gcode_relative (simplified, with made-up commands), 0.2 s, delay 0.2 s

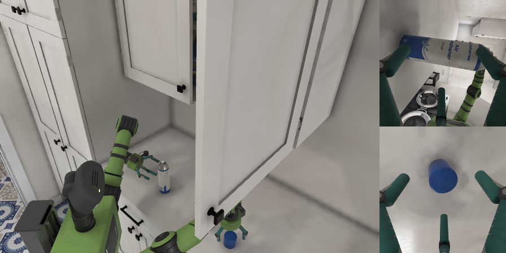R 583 86 80, 9 15 -98, 0 99 16, 102. L 250 446 100, 88 -43 -22, 39 37 84, 102. Camera 393 -653 1089, 3 84 -55, 100 -3 0

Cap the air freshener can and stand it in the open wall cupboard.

T1 G91 G1 X1.9 Y1.8 Z-20.0
T2 G91 G1 X21.0 Y-10.8 Z-5.7
